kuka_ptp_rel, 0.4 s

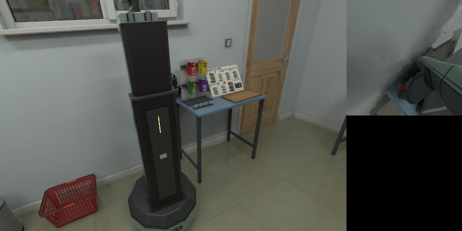R joints 42 19 91 -11 -73 30, 539 -435 39, 13 4 -99, 34 -94 0, 7, tips 19 36 148, 21 71 150, 8 53 84, -14 49 75. Torso joints 642. Base. Camera -1048 239 622, 85 -32 -43, -39 -92 -8

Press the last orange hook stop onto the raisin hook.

PTP_REL {A1 -3.12, A2 -4.89, A3 12.68, A4 -1.95, A5 -5.54, A6 4.15}
GRIP(0.0)
SET_middle({middle_x 0.1, middle_y 0.2, middle_z -3.5})
SET_ring({ring_x 0.0, ring_y 1.0, ring_z -2.6})
